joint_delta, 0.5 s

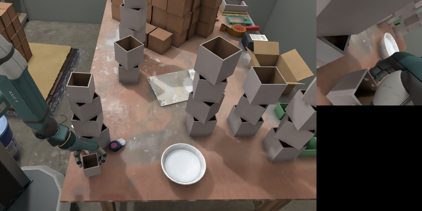R joints -22 40 133 -32 -27, 472 166 878, 18 -22 -96, 73 68 -2, 54, tips 16 11 125, 22 80 125, 5 80 126. Torso joints 711. Base. Camera 831 -154 1709, -23 63 -74, 91 42 8

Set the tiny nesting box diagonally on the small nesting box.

R498450514537499485t502531494i499481497m500487497 B500500500
